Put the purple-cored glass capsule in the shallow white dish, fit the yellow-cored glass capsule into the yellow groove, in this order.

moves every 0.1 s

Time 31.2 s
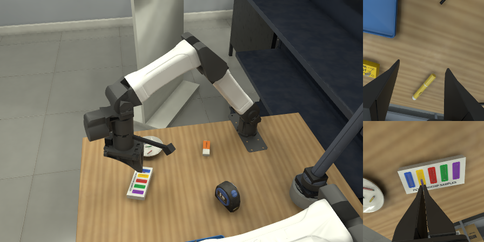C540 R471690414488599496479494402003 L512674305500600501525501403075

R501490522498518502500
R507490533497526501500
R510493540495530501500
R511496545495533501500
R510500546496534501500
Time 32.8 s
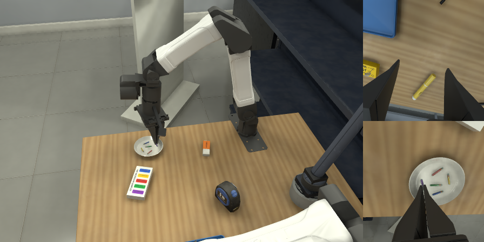C540 R479693450487599500408487464003 L512674305500600501525501403075

R497505505503500497500
R497508505504500495500
R498510504503500495500
R500510503502501496500
R501508502501500496500
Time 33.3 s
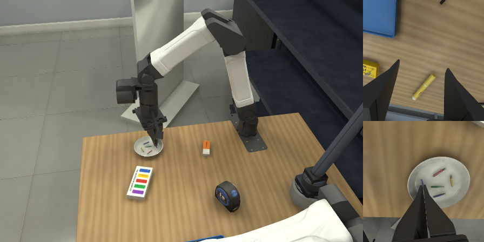C540 R479697451492600503407494463003 L512674305500600501525501403075

R500505502
R500503501
hold
hold
R500502502501500499509
hold
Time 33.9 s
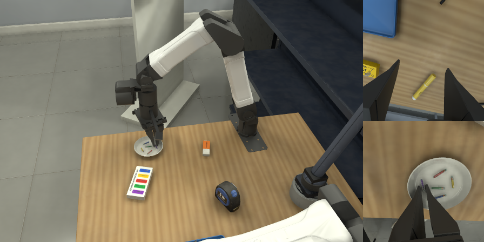C540 R479697451493600504407495463012 L512674305500600501525501403075

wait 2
R499497501500500501500
R496488499500500504500
R493484496499499505500
R488483493498497503500
R483486490498496501500
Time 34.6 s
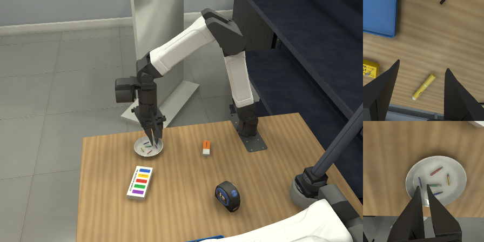C540 R478694450491600502408492462012 L512674305500600501525501403075

R478490488499495501500
R479498489499495500500
R481504490499496500500
R486506492499497500500
R491505494
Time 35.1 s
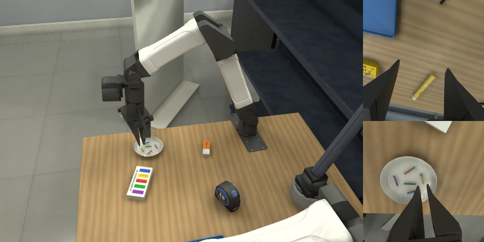C540 R468692446488599501410489458012 L512674305500600501525501403075

R494503495499498500500
R496502496
hold
hold
R500507500501498498500
R502512502502499497500
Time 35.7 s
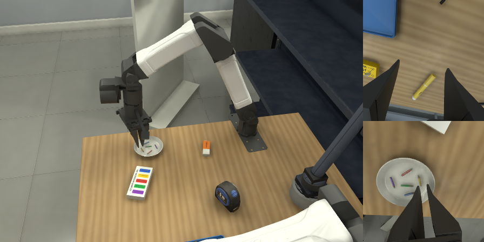C540 R467694446489599501410491457012 L512674305500600501525501403075

R503514502502499496500
R503512501501499496500
R503512500
R502510500501499497500
hold
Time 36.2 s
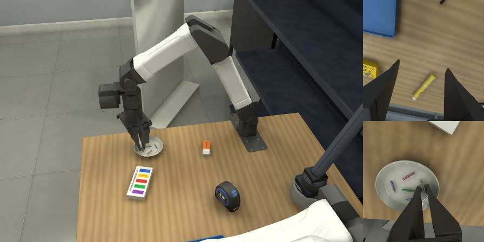C540 R468698447493600502410495457012 L512674305500600501525501403075

hold
hold
R501505500501499499494
hold
R501505501
hold
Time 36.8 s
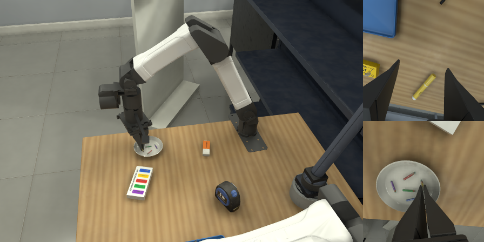C540 R468698447493600502410495457003 L512674305500600501525501403075

R499499500500499500500
R497489499500500504500
R495481498499500506500
R494478499499500507500
R496481499499500506500
hold
